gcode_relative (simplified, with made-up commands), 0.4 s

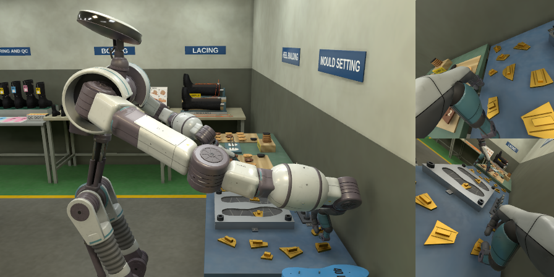R 826 -285 871, 1 2 -100, -9 100 2, 7, tips 24 39 133, 27 78 135, 9 54 93. L 512 368 868, 0 1 -100, -87 -50 -1, 119, tips 21 14 152, 30 -130 154, 6 -130 154. Base. Camera 439 -1426 1547, -2 97 -26, 100 1 -1

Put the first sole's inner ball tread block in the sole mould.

T1 G91 G1 X7.6 Y0.5 Z-4.2 A0.0 B-0.1 C1.0 S7.1
